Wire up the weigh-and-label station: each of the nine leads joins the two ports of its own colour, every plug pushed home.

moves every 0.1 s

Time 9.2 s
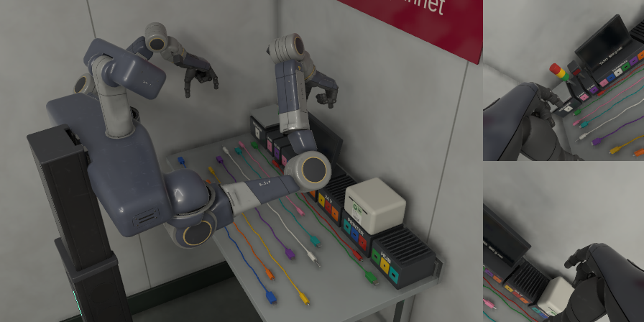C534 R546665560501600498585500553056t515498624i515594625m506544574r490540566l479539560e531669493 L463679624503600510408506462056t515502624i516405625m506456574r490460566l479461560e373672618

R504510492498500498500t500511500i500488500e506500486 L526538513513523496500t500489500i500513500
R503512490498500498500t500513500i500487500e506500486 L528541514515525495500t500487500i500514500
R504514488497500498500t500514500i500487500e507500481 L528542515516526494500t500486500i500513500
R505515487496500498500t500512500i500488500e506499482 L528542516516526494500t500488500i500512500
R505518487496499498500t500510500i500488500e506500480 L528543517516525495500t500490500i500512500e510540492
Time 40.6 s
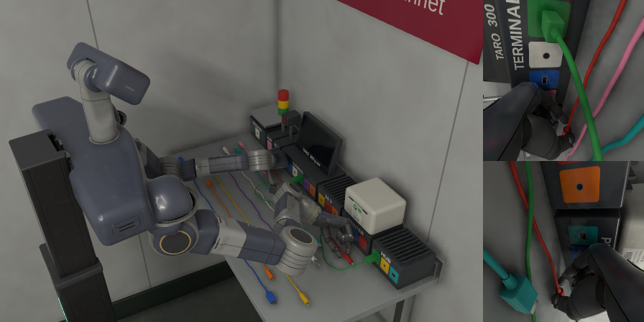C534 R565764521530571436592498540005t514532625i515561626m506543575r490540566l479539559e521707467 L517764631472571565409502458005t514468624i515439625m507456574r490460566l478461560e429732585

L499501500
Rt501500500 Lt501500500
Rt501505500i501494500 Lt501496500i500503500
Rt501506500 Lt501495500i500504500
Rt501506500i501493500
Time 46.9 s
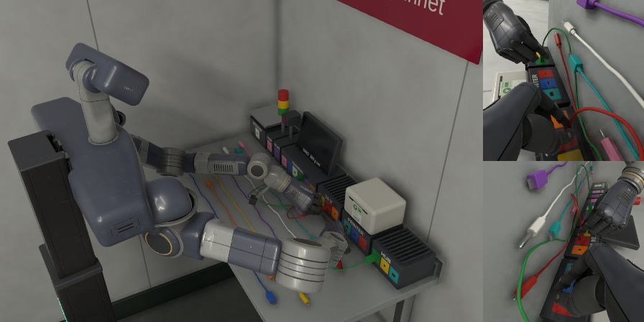C534 R564756517564571529459500591000t514538624i518549625m506544569r490541561l478540555e521671422 L550756560566568532456500590000t515462625i516445626m507456569r490459561l479460555e433725591

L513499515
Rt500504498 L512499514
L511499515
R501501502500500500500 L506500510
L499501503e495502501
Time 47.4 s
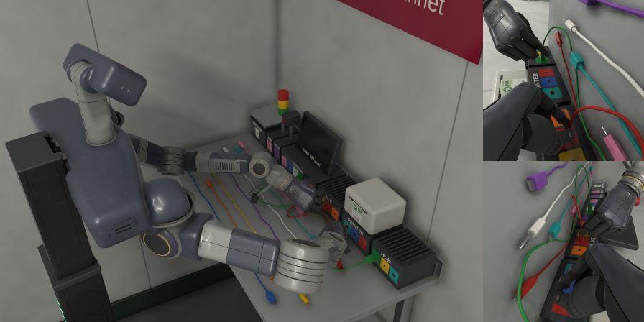C534 R564756517564571529459500591000t514538624i518549625m506543569r490541561l478540555e521671422 L550756561566568532457500590000t516462625i516445626m507456569r490459561l479460555e434724591

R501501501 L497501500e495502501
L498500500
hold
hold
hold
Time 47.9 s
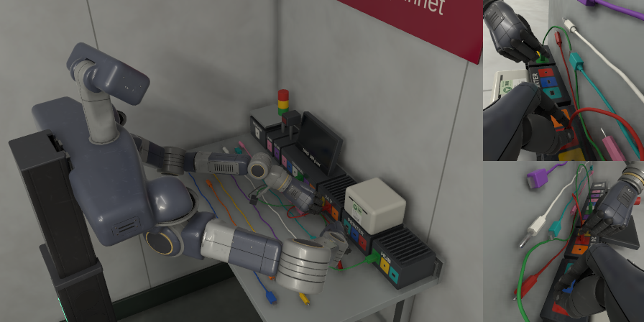C534 R565756517564571529459500591000t514538624i518549625m506543569r490541561l478540555e521672422 L550756560566568533456500590000t515462625i516445626m507456569r490459561l479460555e433725591

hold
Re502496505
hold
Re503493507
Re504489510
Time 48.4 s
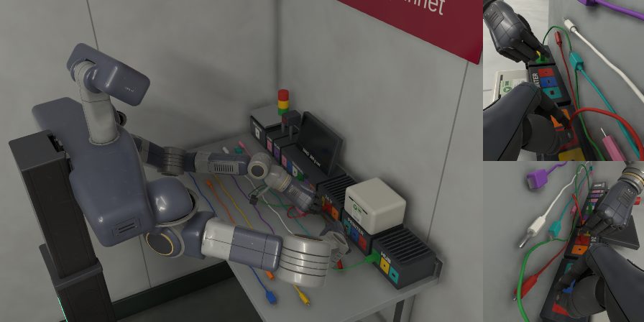C534 R565756517564571529459500591000t514538624i518549625m506543569r490541561l478540555e522669423 L550756561566568533456500590000t514462624i516445626m507456569r490459561l479460555e433725591

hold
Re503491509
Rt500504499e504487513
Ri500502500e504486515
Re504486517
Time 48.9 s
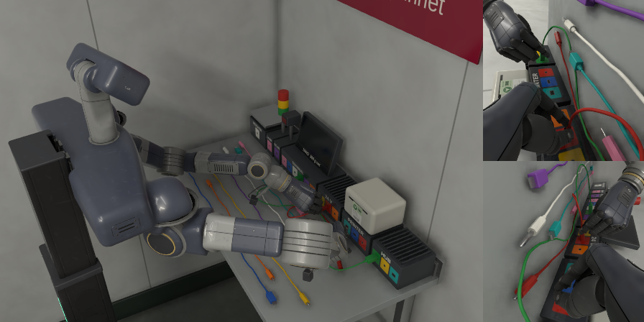C534 R565756517564571529459500591000t514538624i518549625m506543569r490541561l478540555e523663429 L550756561566568533456500590000t514462624i516444626m507456569r490459561l479460555e433725591

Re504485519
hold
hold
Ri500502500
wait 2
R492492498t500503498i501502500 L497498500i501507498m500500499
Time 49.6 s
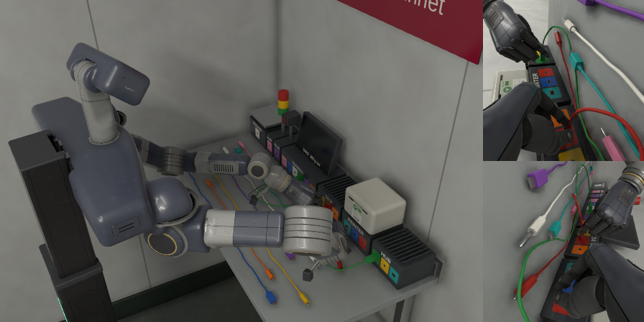C534 R565756517564571529459500591000t514538624i518549625m506543569r490541561l478540555e524660433 L550756561566568533456500590000t514462624i516444626m507456569r490459561l479460555e433725591

R485485495t500499499i500507501m500500501r500500501l500499501e492499479 L496496499t501497499i501503498m500500501r500500501l500500501
R482483493500505500500t500493500i499513502m500500504r500500502l500500502 L494495498t501503500i500498499m500500504r500500502l500500502
R480484494500509500500t500490500i498517501m500500505r499501503l500500502 L492493496t501506500i500495499m500500506r500499504l500500503
R484487497500511500500t500492501i498514501r500500502l500500502e468587448 L492494496t500507501i499493500m500501503l500500502
R495492499500514499500t500497501i498507499m500500502r500500502l500500502e470588476 L494494496i499495500m500500502r500500502l500500502
